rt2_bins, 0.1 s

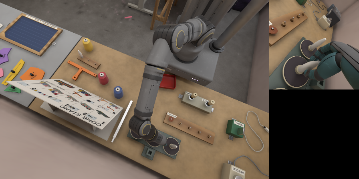R 554 24 82, 1 0 -100, 10 100 0, 25, tips 12 20 105, 17 58 105, 4 58 105. Base. Camera 620 -101 761, -35 -10 -93, -40 91 5

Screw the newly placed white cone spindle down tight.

0 128 129 128 127 129 159 174 128 128 128 128 128 128 128 128 128 128 128 128
